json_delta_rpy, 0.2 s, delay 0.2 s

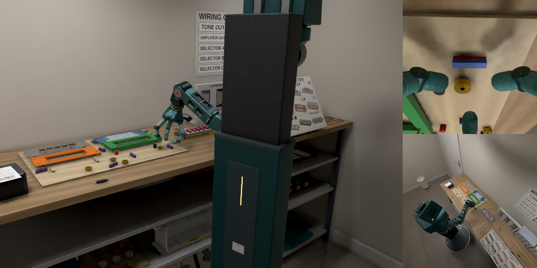R -18 485 44, -33 7 -94, -64 -75 17, 52, tips 0 -35 139, 30 17 140, -29 17 139. Base. Camera -1008 -485 503, 75 59 -29, 62 -78 2

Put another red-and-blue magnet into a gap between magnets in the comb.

{"arm": {"position": {"x": 0.3, "y": 0.2, "z": -8.7}, "grip": 0.36}}
